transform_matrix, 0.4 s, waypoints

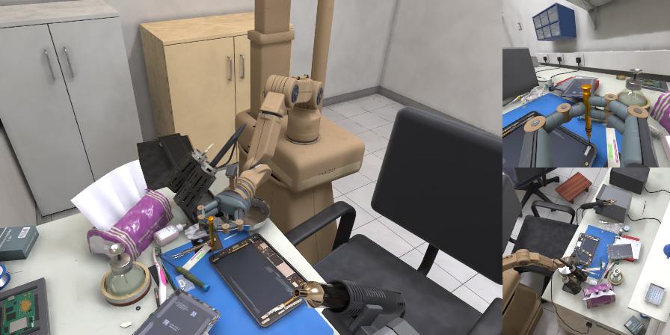R 404 -477 846, 60 -80 1, -80 -60 0, 2, tips 0 -7 107, 10 9 110, -10 9 110. Camera 892 -659 1337, -73 40 -55, 49 87 0
matrix: -0.009 -0.797 0.603 0.404 0.006 -0.603 -0.797 -0.477 1.000 -0.003 0.010 0.846; gripper: 0.002; thumb: 0.000 -0.007 0.107; index: 0.010 0.009 0.110; middle: -0.010 0.009 0.110

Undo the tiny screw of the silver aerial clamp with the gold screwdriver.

matrix: -0.002 -0.978 0.211 0.404 0.016 -0.211 -0.977 -0.478 1.000 0.002 0.016 0.849; gripper: 0.000; thumb: 0.000 0.008 0.089; index: 0.010 -0.002 0.104; middle: -0.010 -0.004 0.104
